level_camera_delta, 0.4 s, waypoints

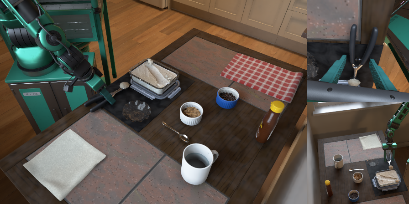R -199 726 758, 28 92 27, -68 0 73, 67. Camera 1506, 0 71 71, 100 0 0

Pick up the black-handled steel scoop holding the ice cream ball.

R500499499500500500470
